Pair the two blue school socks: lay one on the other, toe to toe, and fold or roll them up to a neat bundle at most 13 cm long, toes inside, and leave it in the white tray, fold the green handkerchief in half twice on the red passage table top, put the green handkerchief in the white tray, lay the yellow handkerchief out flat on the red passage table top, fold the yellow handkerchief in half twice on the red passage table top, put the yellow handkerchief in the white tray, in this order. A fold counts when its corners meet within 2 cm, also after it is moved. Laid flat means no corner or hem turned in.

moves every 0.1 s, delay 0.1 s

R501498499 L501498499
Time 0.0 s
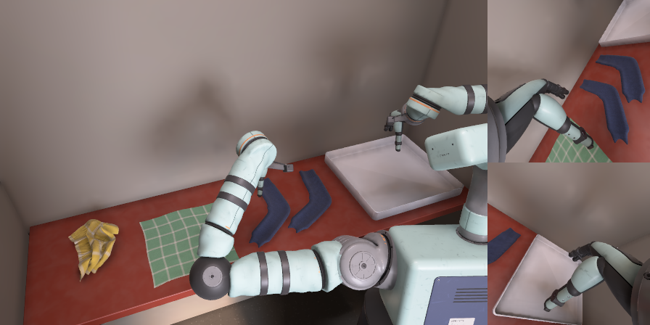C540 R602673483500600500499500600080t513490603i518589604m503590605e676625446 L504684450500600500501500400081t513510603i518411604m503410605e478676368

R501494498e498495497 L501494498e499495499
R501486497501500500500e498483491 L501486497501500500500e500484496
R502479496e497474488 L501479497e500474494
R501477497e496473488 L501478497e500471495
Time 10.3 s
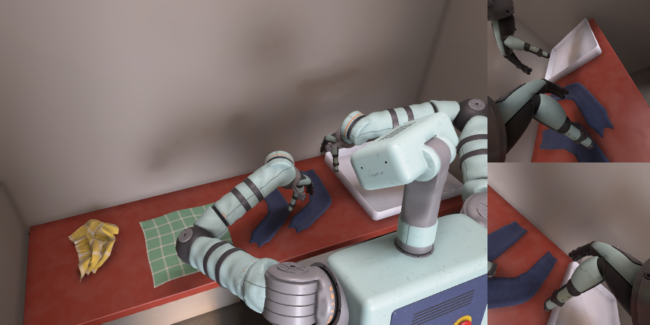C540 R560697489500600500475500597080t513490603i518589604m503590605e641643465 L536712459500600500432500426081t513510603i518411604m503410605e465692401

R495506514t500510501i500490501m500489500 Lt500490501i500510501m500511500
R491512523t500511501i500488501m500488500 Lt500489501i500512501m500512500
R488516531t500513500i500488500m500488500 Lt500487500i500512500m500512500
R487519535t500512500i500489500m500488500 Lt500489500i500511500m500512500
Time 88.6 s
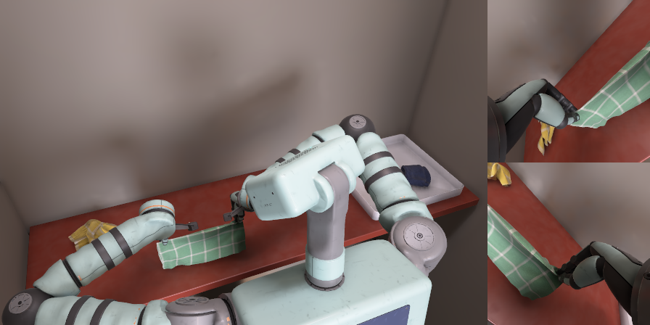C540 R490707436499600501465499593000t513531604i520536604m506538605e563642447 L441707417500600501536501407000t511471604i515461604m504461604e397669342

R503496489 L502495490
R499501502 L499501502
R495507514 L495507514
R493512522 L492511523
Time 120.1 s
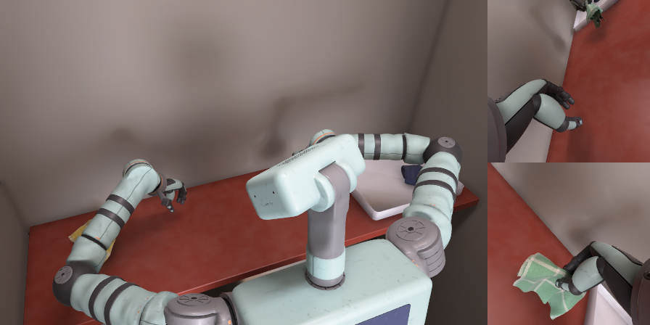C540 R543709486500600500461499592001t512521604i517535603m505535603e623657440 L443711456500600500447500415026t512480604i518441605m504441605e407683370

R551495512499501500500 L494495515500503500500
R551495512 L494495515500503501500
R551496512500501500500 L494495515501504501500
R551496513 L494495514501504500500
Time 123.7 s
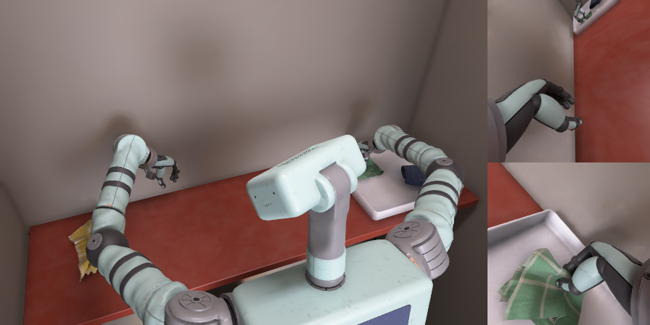C540 R599735531500600500465500594002t512522604i519536603m504538604e623673441 L436706475500600500435500424026t512480604i518441605m504441605e419679388

Rt500484501i500534503m499535502
Rt500481500i499530499m500530499
Rt500488500i497526496m499522497
R500502499t500495500i496519496m500515497 L500499500
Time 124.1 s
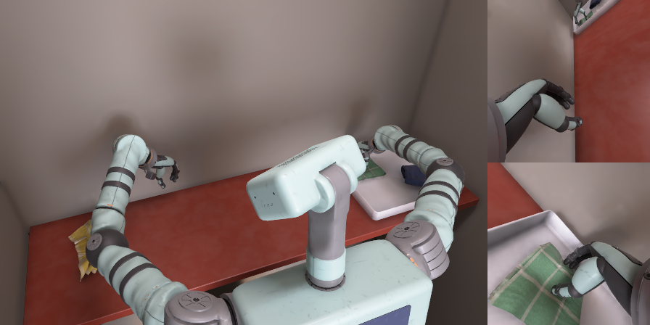C540 R599735531500600500465500594053t513507604i518572605m504573604e623673441 L436706475500600500435500424026t512480604i518441605m504441605e419679388

Rt500498500i497511498m500508499
Ri500497501m500497501
Ri502492503m500493502
Ri502492502m500493502
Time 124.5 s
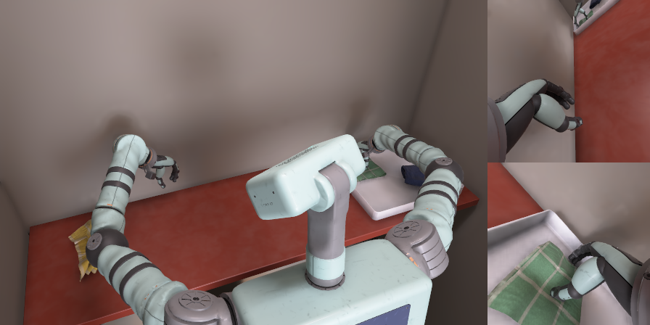C540 R599735531500600499465501594058t513506604i516578604m503577604e623673441 L436706475500600500435500424026t512480604i518441605m504441605e419679388

Ri501495501m500496501
R500496498
R500486498
R499474497
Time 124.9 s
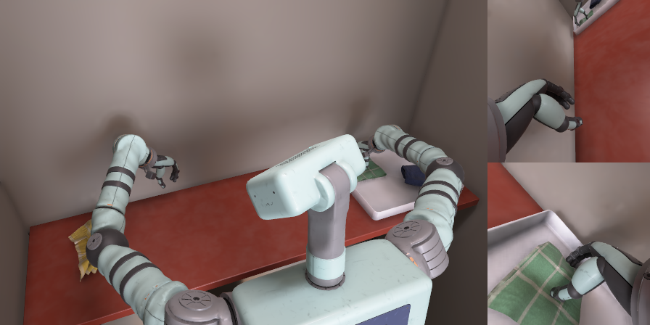C540 R599732531500600499465501594055t513505604i517573605m503573605e624671440 L436707475499600500435499424026t512480604i518441605m504441605e419679388

R498464495t500501500
R495459492
R492458489
R491463488
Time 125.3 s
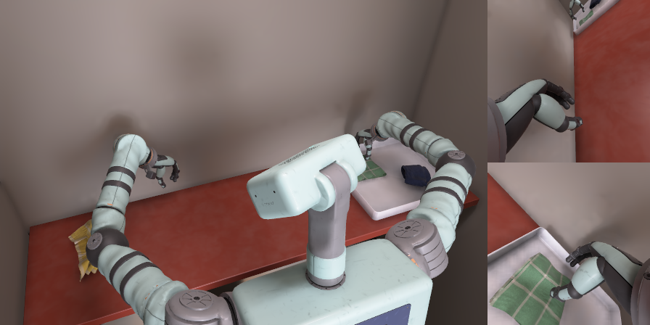C540 R597717529500600500465500594054t513506604i517573605m503573605e628663437 L436706475499600500435499424026t512480604i518441605m504441605e418679388

R491469488e504484495
R494479491e501488498
R497490495
hold
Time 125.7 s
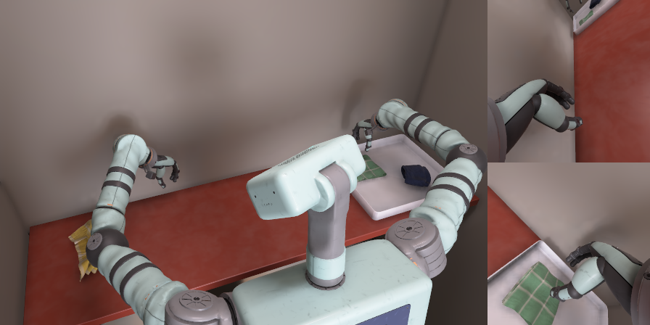C540 R595708525500600500465500594054t513506604i517573605m503573605e630657435 L436706475499600500435499424026t512480604i518441605m504441605e418679388

hold
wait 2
R499498498
R498498498
hold
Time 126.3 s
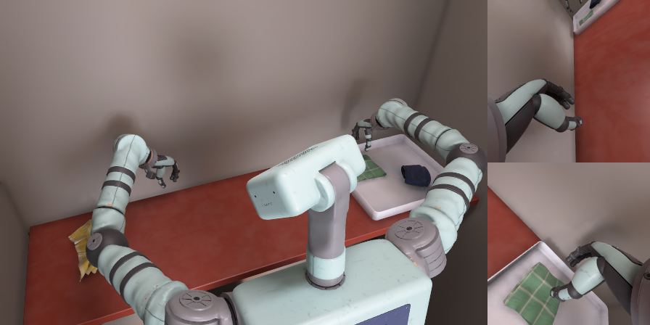C540 R594708525500600500465500594054t513506604i517573605m503573605e630657435 L436706475499600500435499424026t512480604i518441605m504441605e418679388

R499498499
hold
hold
R488498494500497500500t500506500i500494500m500495500
R476498488500495500500t500511500i500489500m500489500
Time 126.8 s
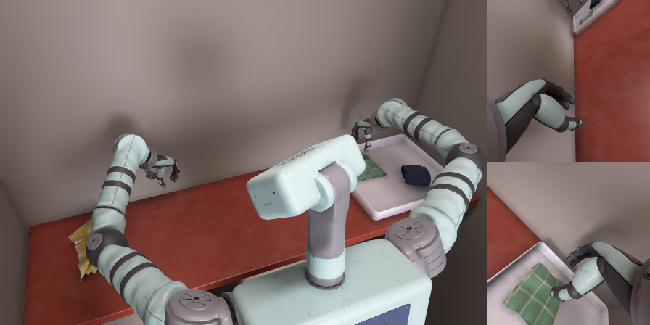C540 R592708525500600500463500593052t513507604i517572605m503572605e630657435 L436706475499600500435499424026t512480604i518441605m504441605e418679388

R467498485501495500500t500512500i500488500m500488500
R460497483501495500500t500511500i500489500m500488500
R456497481500494500500t500502500i500498500m500499500
R454498480499494500500t501508499i500495499m500498499
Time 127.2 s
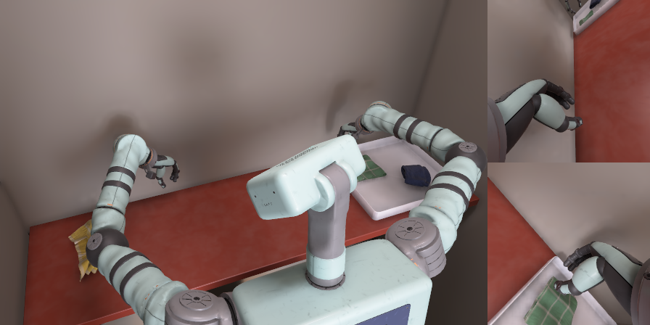C540 R576708518500600500456500590027t513519604i517559605m504559606e629656436 L436706475499600500435499424026t512480604i518441605m504441605e418679388

R453498479500494501500t500502500i500498500m500498500
R454497480500495501500i500498500m500498500
R454498480500495500500t500508498i500494499m500495499e482499512
R453498479500494500500t500501500i500499500m500499500e479498513
